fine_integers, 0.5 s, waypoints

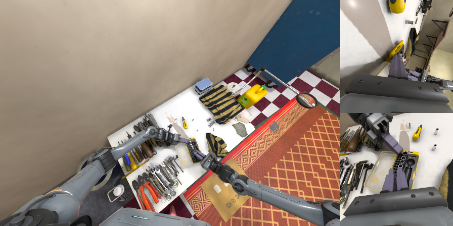R 312 -163 64, 47 67 -58, 79 -61 -6, 10. L 390 -84 35, 2 -88 -48, 1 -48 88, 0. Base. Camera 220 8 881, 41 6 -91, 14 -99 0
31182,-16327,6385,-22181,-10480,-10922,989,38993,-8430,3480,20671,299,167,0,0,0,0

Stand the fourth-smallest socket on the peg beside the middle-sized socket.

31062,-16368,5108,-22147,-10523,-10932,34,38640,-8227,2709,20881,294,170,18,5,0,0
